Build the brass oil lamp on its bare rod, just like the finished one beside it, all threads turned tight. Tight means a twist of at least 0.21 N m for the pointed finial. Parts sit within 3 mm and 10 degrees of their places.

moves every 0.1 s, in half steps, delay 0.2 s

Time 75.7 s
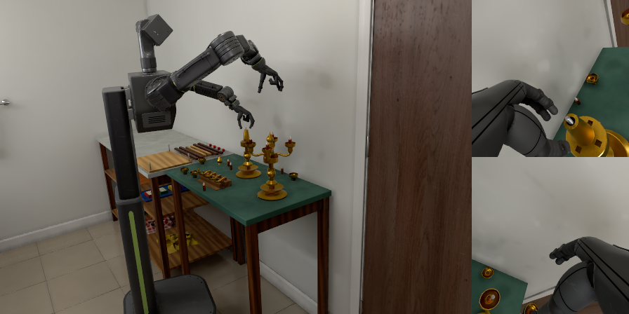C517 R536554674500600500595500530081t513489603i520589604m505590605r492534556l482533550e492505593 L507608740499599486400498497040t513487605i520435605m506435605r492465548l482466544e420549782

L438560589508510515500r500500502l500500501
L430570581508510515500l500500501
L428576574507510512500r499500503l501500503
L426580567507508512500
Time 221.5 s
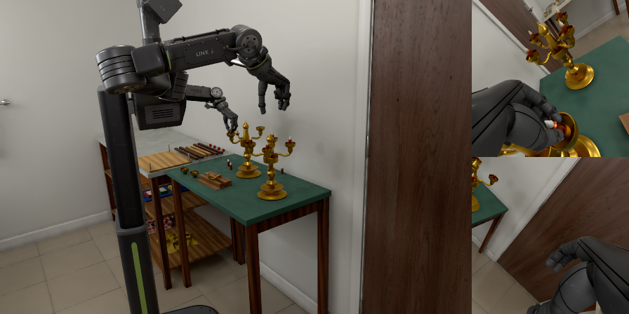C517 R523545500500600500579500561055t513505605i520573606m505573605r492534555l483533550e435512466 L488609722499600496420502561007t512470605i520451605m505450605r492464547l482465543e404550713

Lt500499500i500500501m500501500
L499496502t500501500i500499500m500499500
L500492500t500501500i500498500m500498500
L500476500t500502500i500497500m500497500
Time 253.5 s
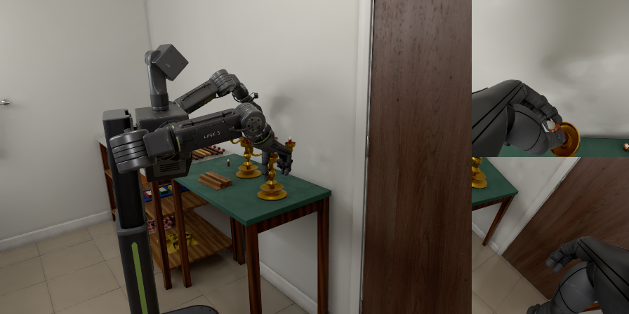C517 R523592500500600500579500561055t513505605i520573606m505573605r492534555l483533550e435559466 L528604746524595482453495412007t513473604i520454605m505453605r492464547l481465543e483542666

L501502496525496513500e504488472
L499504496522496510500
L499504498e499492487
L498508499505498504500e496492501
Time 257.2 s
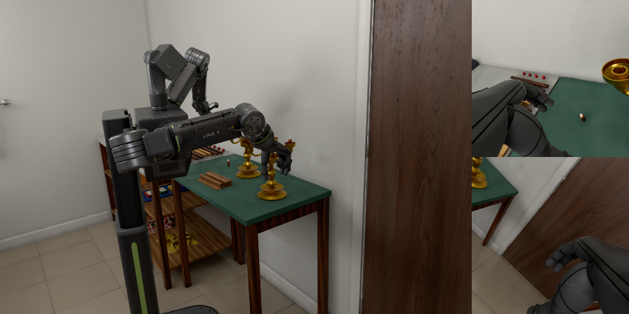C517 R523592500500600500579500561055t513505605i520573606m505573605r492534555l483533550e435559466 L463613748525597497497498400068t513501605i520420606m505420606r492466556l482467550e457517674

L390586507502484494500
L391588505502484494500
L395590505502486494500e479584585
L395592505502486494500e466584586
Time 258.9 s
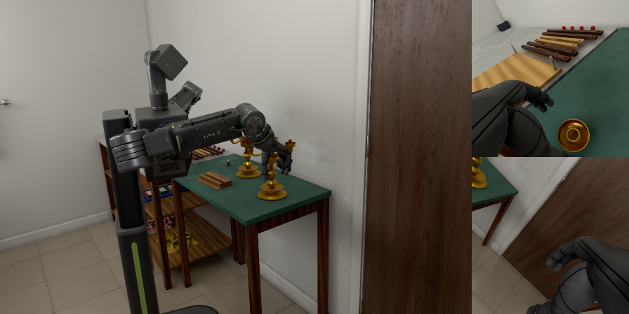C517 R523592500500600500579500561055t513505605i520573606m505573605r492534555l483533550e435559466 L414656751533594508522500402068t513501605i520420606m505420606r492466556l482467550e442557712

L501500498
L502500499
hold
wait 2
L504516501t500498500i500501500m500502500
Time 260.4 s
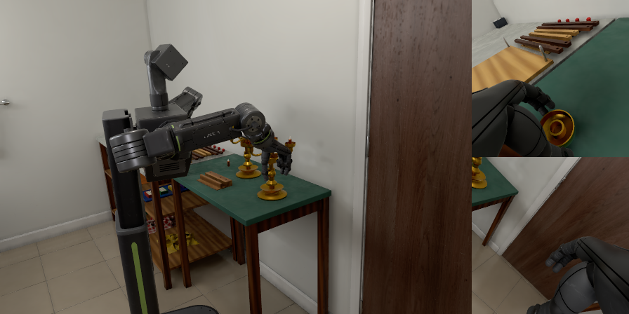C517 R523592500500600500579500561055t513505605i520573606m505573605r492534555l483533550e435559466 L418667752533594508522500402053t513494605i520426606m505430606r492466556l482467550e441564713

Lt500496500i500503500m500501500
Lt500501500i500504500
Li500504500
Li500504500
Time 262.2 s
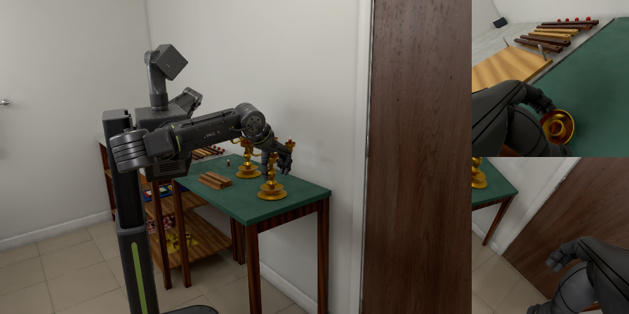C517 R523592500500600500579500561055t513505605i520573606m505573605r492534555l483533550e435559466 L418667751533594508522500402043t513490605i520435605m505435605r492466551l482467545e442564713

L501452498r500499498l500499499
L507436496500502500500
L516426494500508500500
L533412486500516500500
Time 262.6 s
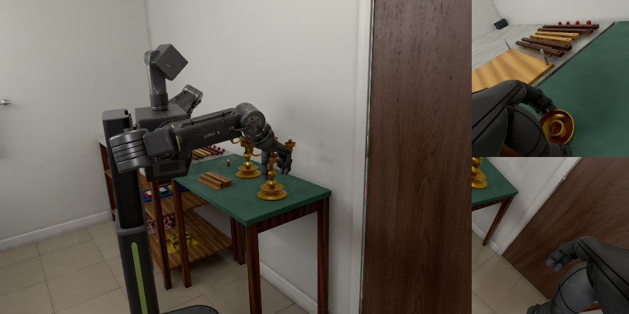C517 R523592500500600500579500561055t513505605i520573606m505573605r492534555l483533550e435559466 L418662751533594508522500402043t513490605i520435605m505435605r492466548l482466544e442561713

L549402480500524500500r499499499l500499499e539420455
L563394474500530500500e540412445
L570390471500534500500
L572390470500534500500
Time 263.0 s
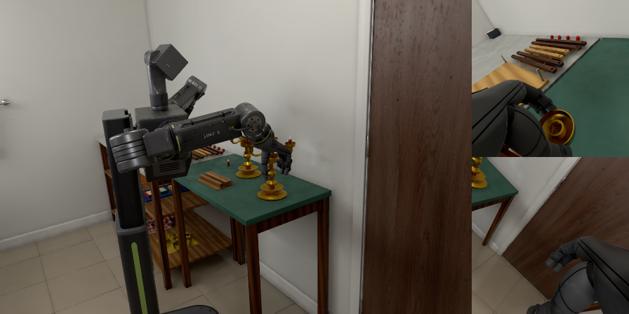C517 R523592500500600500579500561055t513505605i520573606m505573605r492534555l483533550e435559466 L424648749534594504512500401043t513490605i520435605m505435605r492465547l482465543e448550707

L574390471500536500500
L579392470500536500500e528416414
L581394468500536500500e522420411
L583396469500536500500e517426407
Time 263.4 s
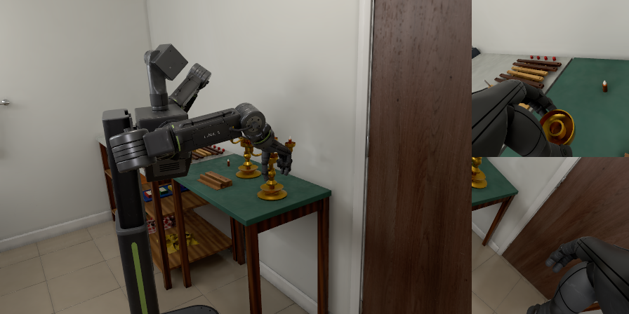C517 R523592500500600500579500561055t513505605i520573606m505573605r492534555l483533550e435559466 L436630744533594498493501400043t513490605i520435605m505435605r491465547l482464543e455536696

L586400467498536499500e515434407
L590404466500536500500e513444406
L594408466499538502500e513452408
L601412465499540502500
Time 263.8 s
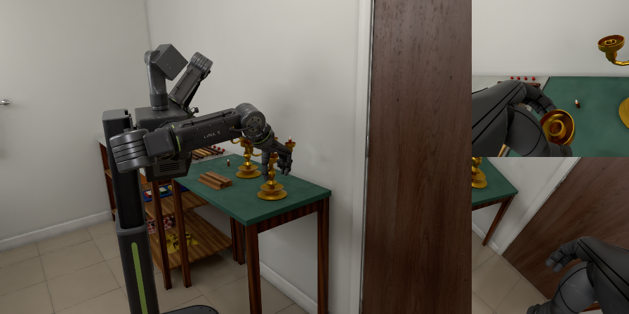C517 R523592500500600500579500561055t513505605i520573606m505573605r492534555l483533550e435559466 L451613739532594491473500404043t513490605i520435605m505435605r491465547l482464543e459523680

L603418464499540502500
L608428463500540500500e500474432
L612438462500542500500e475466448
L617452459500544500500e466466466
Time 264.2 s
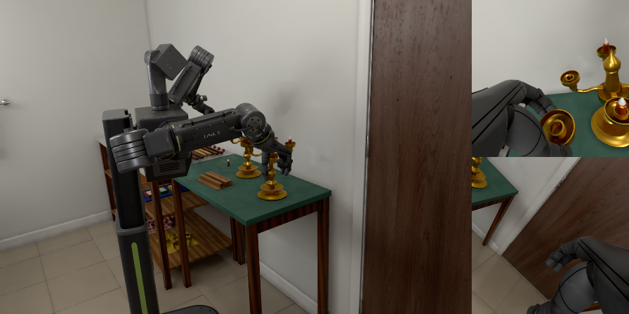C517 R523592500500600500579500561055t513505605i520573606m505573605r492534555l483533550e435559466 L467598733528595485452500412042t513490605i520435605m505436605r491465547l482464543e462516665

L621464458500544500500e465472482
L623482459502546501500m500505499r500499500e487490494
L626500458502546501500e512508503
L624522457500546500500
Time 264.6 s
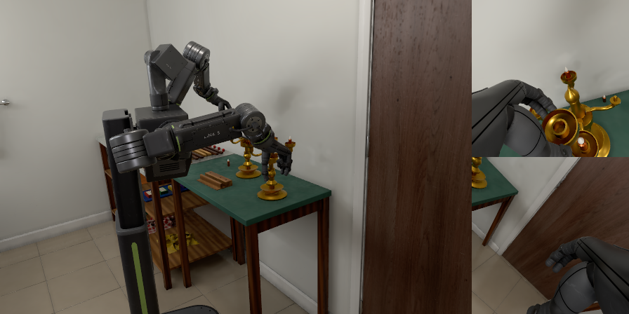C517 R523592500500600500579500561055t513505605i520573606m505573605r492534555l483533550e435559466 L487591726522595479432499426041t513490604i520435605m505437605r491465547l482464543e458511658

L619540458500544500500
L609558459501544498500e557550520
L595566464501540498500e554554523
L568568473499530498500e543550526
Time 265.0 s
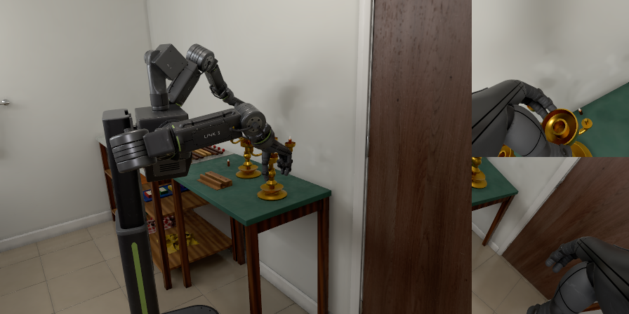C517 R523592500500600500579500561055t513505605i520573606m505573605r492534555l483533550e435559466 L507594719515596474416499446042t513490604i520435606m505437605r491464547l482464543e462514658

L542564482499518498500e530540527
L519544493
hold
L500508500
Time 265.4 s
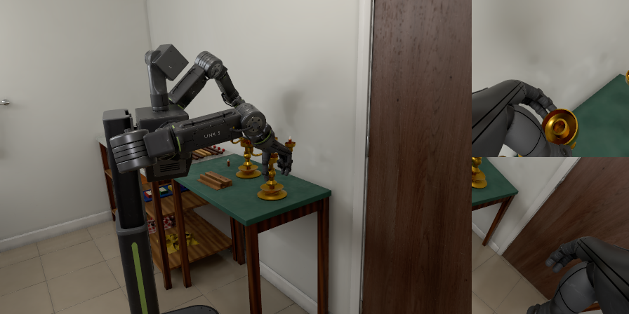C517 R523592500500600500579500561055t513505605i520573606m505573605r492534555l483533550e435559466 L519605714510595472408499461042t513490604i520435606m505437605r491464547l482464543e470522662

L498502501500500500500
hold
hold
hold
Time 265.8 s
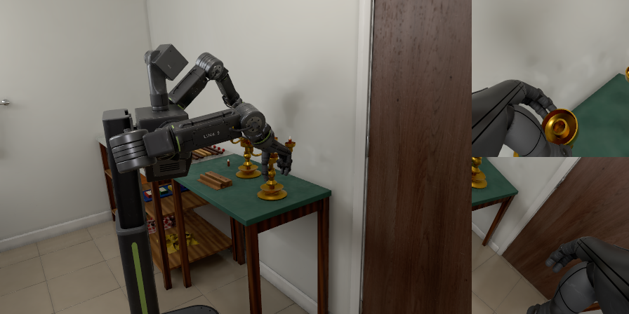C517 R523592500500600500579500561055t513505605i520573606m505573605r492534555l483533550e435559466 L519607714511595472408499462042t513490604i520435606m505437605r491464547l482464543e471523663

hold
hold
L496498501
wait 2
L495502505506500500500
L494504507513498499500
L495506505
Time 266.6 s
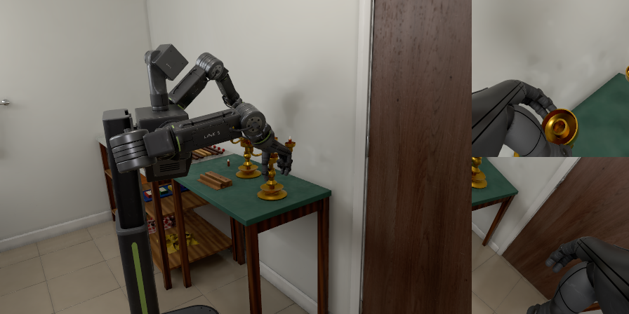C517 R523592500500600500579500561055t513505605i520573606m505573605r492534555l483533550e435559466 L519607714511596472408499462042t513490604i520435606m505437605r491464547l482464543e471524663

L495506503
L496508501
L497512503
L497516503
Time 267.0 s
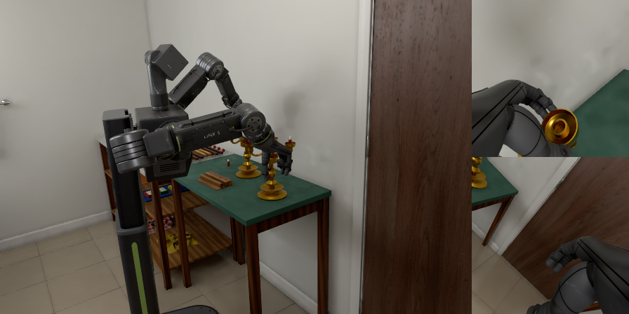C517 R523592500500600500579500561055t513505605i520573606m505573605r492534555l483533550e435559466 L519608715511597478408501461042t513490604i520435606m505437605r491464547l482464543e471523662

L498518501
L498516501
L497512503
L497508503
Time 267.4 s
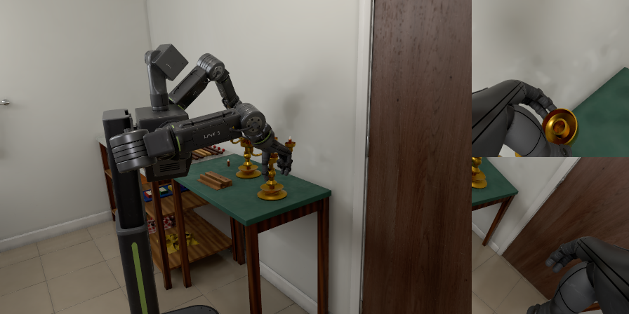C517 R523592500500600500579500561055t513505605i520573606m505573605r492534555l483533550e435559466 L519611715511597478408501461042t513490604i520435606m505437605r491464547l482464543e472525663

hold
hold
hold
Lt501492499i500505499m500503499
L495498503t499500500i500501500m500501500
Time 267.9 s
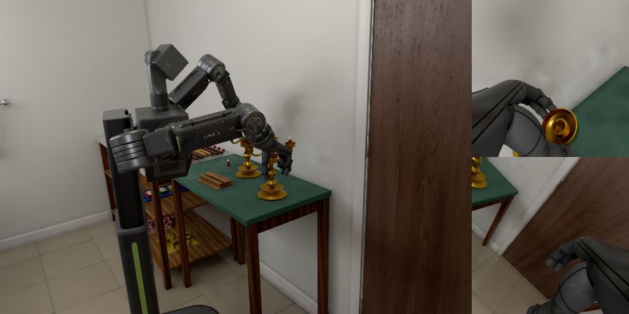C517 R523592500500600500579500561055t513505605i520573606m505573605r492534555l483533550e435559466 L519612715511597478408501461041t513490604i520435606m505437605r491464547l482464543e473525664

L495494503t500501500i500499500m500499500
L495486505t500501500i500498500m500498500
L494466509t500502500i500498500m500497500
L490444514500498500500t500503500i500497500m500497500e482476491
L481424524500490500500t500504500i500494500m500492500r500501503l500501503
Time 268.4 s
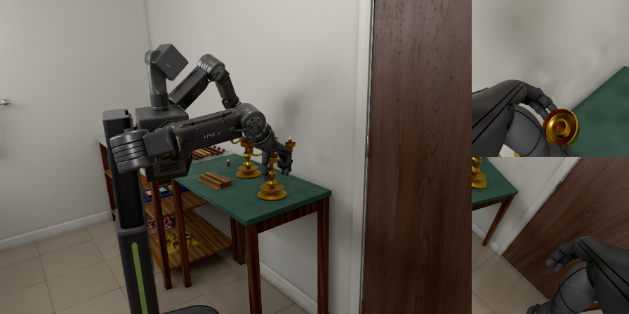C517 R523592500500600500579500561055t513505605i520573606m505573605r492534555l483533550e435559466 L518612716511597478408501461045t513492604i520433606m505436605r491464547l482464543e472525664

L472416536498480499500t500502500
L454422554496468499500r500502506l500501503
L437434572495460496500l501502504
L422458589495456496500r500500503e472486528
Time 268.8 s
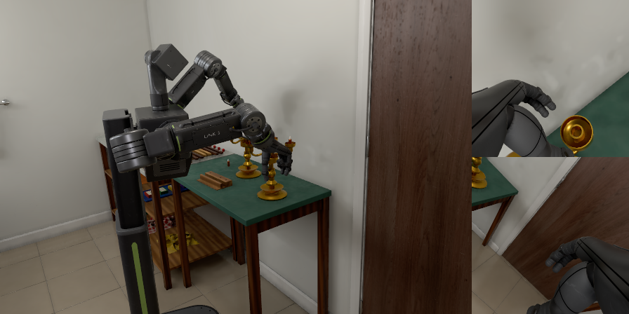C517 R523592500500600500579500561055t513505605i520573606m505573605r492534555l483533550e435559466 L516601719512597478410501457054t513495604i520428606m505429605r491465549l481465545e469521661

L412480601495456496500r500500502l500500502e471494544
L409504606497458497500r500500502l500500501e474504557
L409522606499460498500l500500501e478514566
L414542603499460496500e481524571
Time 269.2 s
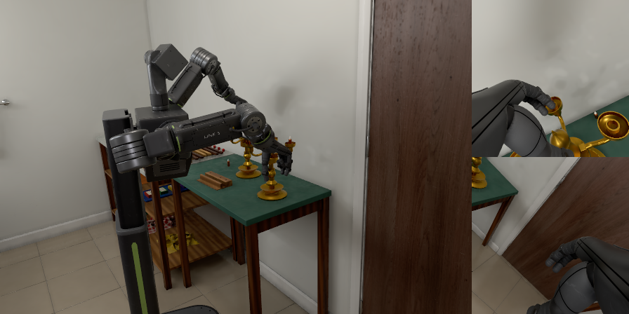C517 R523592500500600500579500561055t513505605i520573606m505573605r492534555l483533550e435559466 L505592732519596479423501437056t513495604i520427606m505427605r492466554l482467548e464518664

L419556598499462496500l500500501e481532576
L425572592499464496500e483542578
L429584586499464498500e485550577
L437598578501466498500e488558575
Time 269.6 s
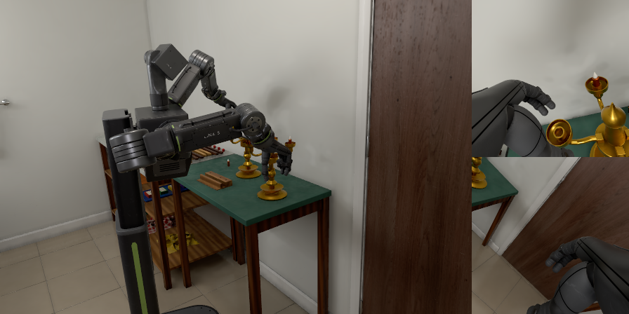C517 R523592500500600500579500561055t513505605i520573606m505573605r492534555l483533550e435559466 L491598749526595482439502421056t513495604i520427606m505427605r492466555l482467549e461521676

L445608572500466500500e490566574
L455616565500468500500
L464622556501468498500
L471628546501470498500
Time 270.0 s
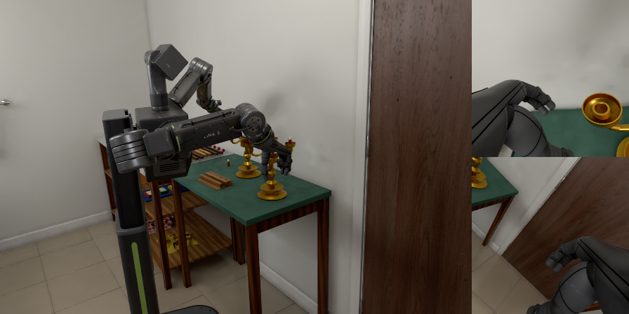C517 R523592500500600500579500561055t513505605i520573606m505573605r492534555l483533550e435559466 L481613763530594487456501410056t513495604i520427606m505427605r492466555l482467550e458530689

L479632538501470498500
L485634531498472499500e528616535
L493632525498474499500e543628516
L498616516498478499500e547624502
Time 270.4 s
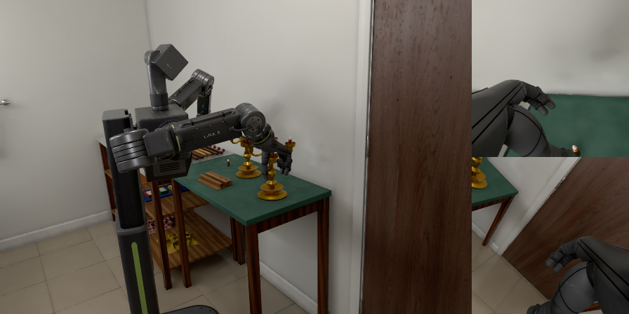C517 R523592500500600500579500561055t513505605i520573606m505573605r492534555l483533550e435559466 L476633772533594491472501404056t513495604i520427606m505427605r492466555l482467550e458544699

L502594509500482500500e538606496
L501560502e524570494
Le514538495
hold
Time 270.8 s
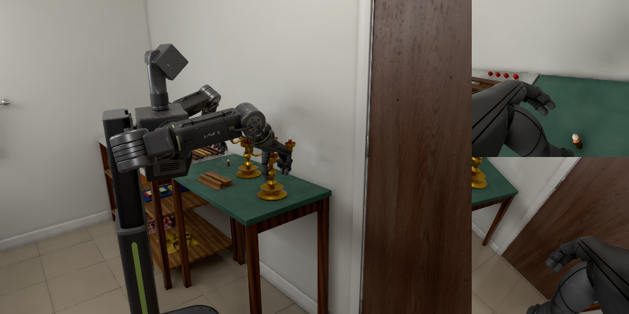C517 R523592500500600500579500561055t513505605i520573606m505573605r492534555l483533550e435559466 L475653776534594494485499401056t513495604i520427606m505427605r492466555l482467550e465564701

hold
L500500500
hold
hold
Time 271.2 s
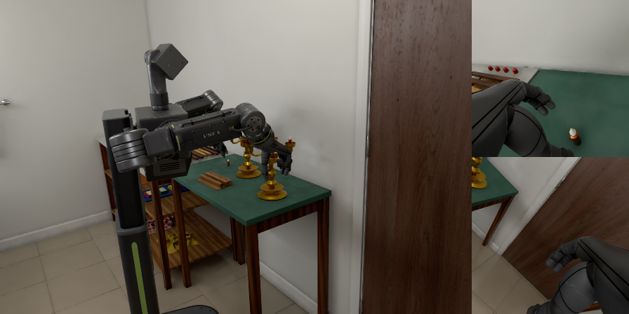C517 R523592500500600500579500561055t513505605i520573606m505573605r492534555l483533550e435559466 L475657776534594495487500401056t513495604i520427606m505427605r492466555l482467550e466568700

L500502500t500495500i500504500m500505500
L501504498e508512494
L502508499t499495500i500504500m500505500e513522491
L505514497t499495500i500505500m500505500e515530490
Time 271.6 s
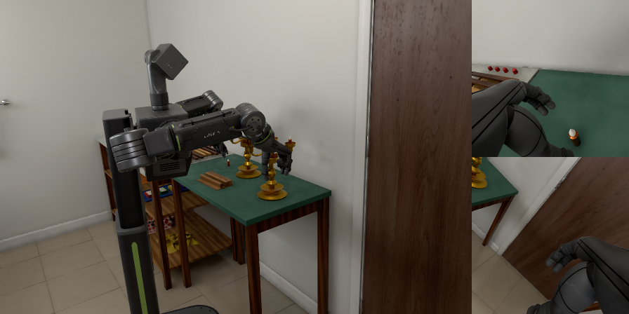C517 R523592500500600500579500561055t513505605i520573606m505573605r492534555l483533550e435559466 L475657776534594496487500401054t513494604i520427606m505428605r492466555l482467550e466568700

L506518500t500496500i500505500m500505500e513532491
L505522497t500496500i500505500m500505500e510534492
L507522498t500496500i500505500m500505500e511534491
L507524498t500496500i500506500m500505500e508534492
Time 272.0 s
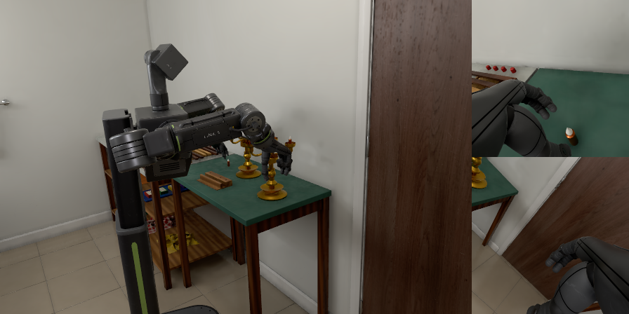C517 R523592500500600500579500561055t513505605i520573606m505573605r492534555l483533550e435559466 L476659776534594495487500401041t512488605i520434606m505435605r492466555l482467550e468572699

L507524498t500496500i500506500m500505500e508538492
L507524498t500496500i500506500m500505500e506536493
L507522498t500496500i500506500m500505500e506534491
L507520498t500496500i500506500m500505500e506534491
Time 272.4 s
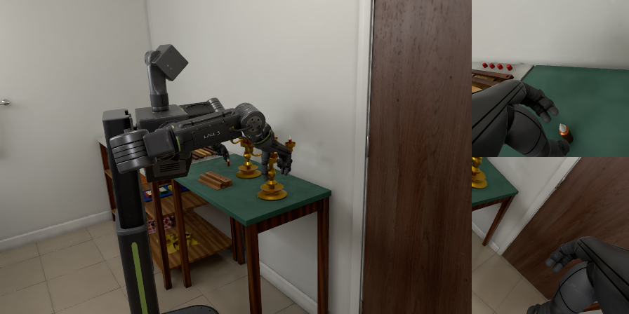C517 R523592500500600500579500561055t513505605i520573606m505573605r492534555l483533550e435559466 L478663775534594495487500401031t513484605i520440606m505441605r492466555l482467550e470578697

L504514499t500495500i500506500m500505500e507528489
L502510499t500495500i500506500m500505500e504522493
Lt500495500i499506500m500505500e504516495
Lt500495500i499506500m500505500
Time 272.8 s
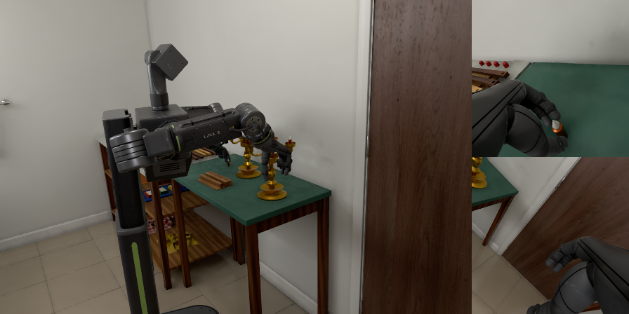C517 R523592500500600500579500561055t513505605i520573606m505573605r492534555l483533550e435559466 L479667775534594495487500401019t513479605i520448606m505447605r492466555l482467550e471583696

Lt500495500i500507500m500505500
L498500499t500499500i500503500m500505500
Lt500496499i499504498m500501499
Lt501491497i498505498m500502498r500500499l501500499
